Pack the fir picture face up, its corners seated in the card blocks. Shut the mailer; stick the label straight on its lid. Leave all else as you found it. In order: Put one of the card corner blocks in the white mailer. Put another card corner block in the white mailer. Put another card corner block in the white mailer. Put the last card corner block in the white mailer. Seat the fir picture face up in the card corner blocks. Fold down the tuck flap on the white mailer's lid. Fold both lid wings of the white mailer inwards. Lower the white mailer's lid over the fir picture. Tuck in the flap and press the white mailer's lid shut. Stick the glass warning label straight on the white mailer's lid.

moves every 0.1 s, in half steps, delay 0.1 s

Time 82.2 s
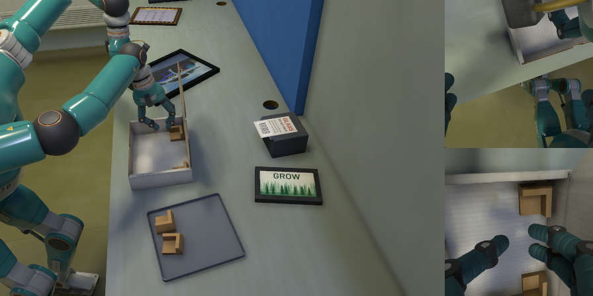C544 R454680463520598504596479516019t500481645i512518646m488518646e415627390 L428657481497598483483483403126t500575645i512426647m488426647e380607547

R510482384499504501500e534494384
R514488379499504501500
R519488378499504501500
R523488379500504500500
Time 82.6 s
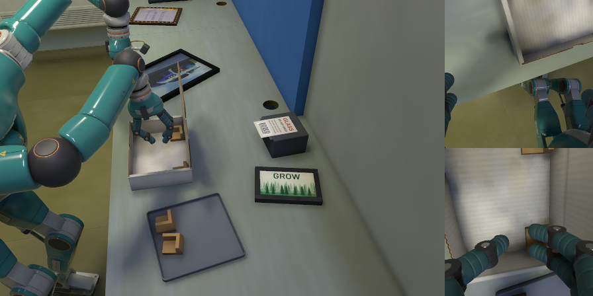C544 R455674438516599503598483513019t500481645i512518646m488518646e423626365 L428658481497598483483483403126t500575645i512426647m488426647e380607547

R526492379500506500500
R527494377499506501500
R529498379499506501500e483498404
R532500382500508500500
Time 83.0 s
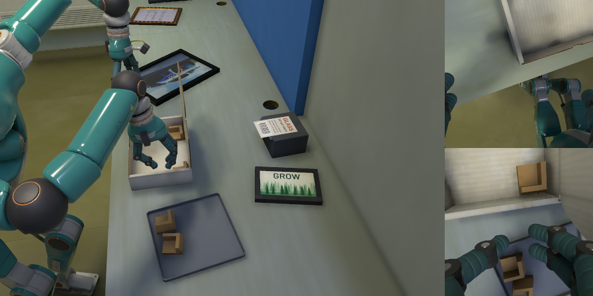C544 R461671411517599502598483510019t500481645i512518646m488518646e422628342 L428657481497598483483483403126t500575645i512426647m488426647e380607547

R532504384500508500500
R532506387500508500500
R531508394499508499500
R527514407499508499500
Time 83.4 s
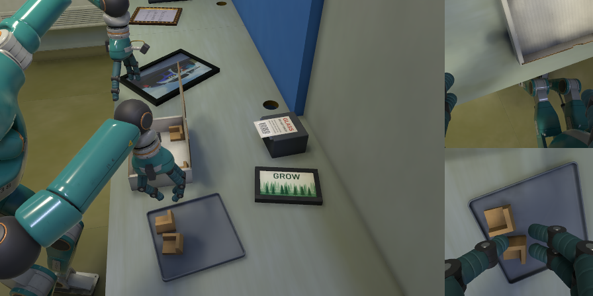C544 R468672386517599502598483504019t500481645i512518646m488518646e417628323 L428657481497598483483483403126t500575645i512426647m488426647e380606547

R519526433499508499500
R511538459
R505536483
R503526494e499508499
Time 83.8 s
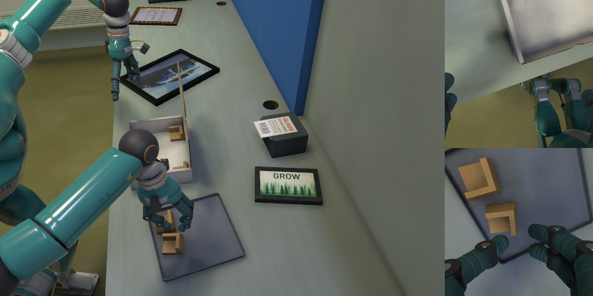C544 R473677370518598500598482499019t500481645i512518646m488518646e413631315 L428657481497598483483483403126t500575645i512426647m488426647e380606547

R500514500
hold
hold
hold
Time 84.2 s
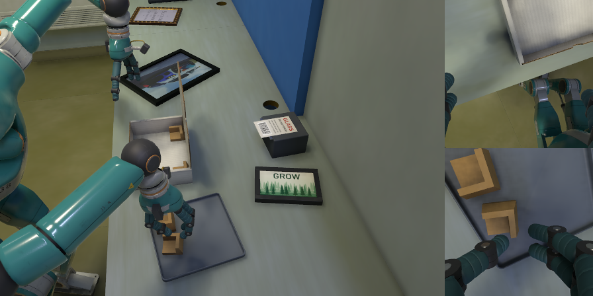C544 R473681369518598500598482499019t500481645i512518646m488518646e412632314 L428657481497598483483483403126t500575645i512426647m488426647e380606547

R499508501
R499518501500498500500
R499530501500496503500
R499538501500496500500
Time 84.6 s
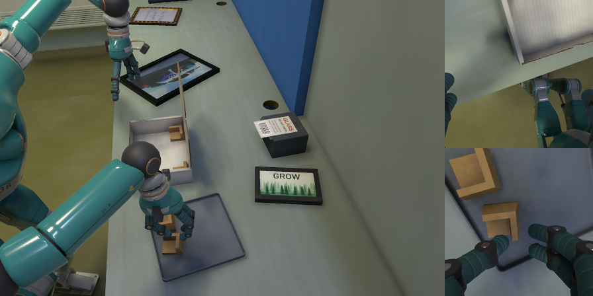C544 R473684370518598500598482500019t500481645i512518646m488518646e412633314 L428657481497598483483483403126t500575645i512426647m488426647e380606547

R499538501500498500500
R499532501500498500500
R501524501
R500516500
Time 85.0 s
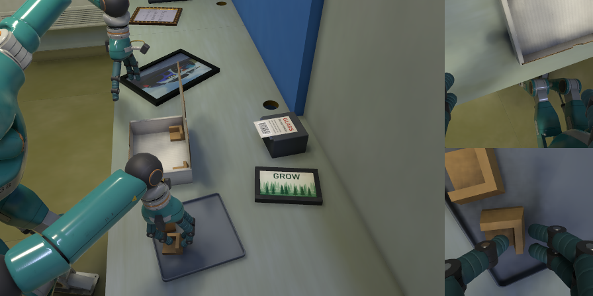C544 R473691370517598500598483502019t500481645i512518646m488518646e412637314 L428657481497598483483483403126t500575645i512426647m488426647e380606547

hold
R500502500
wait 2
Rt500504500i500496500m500496500
Rt500505500
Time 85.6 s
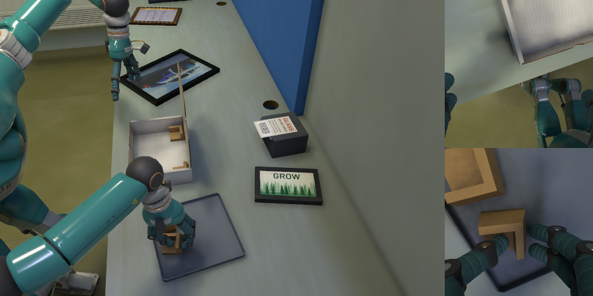C544 R473693370518598501598482502019t500481645i512518646m488517646e411639314 L428657481497598483483483403126t500575645i512426647m488426647e380606547

Rt500505500i500496500m500496500
Rt500505500i500496500m500495500
Rt500505500i500496500
Rt500505500i500496500m500495500
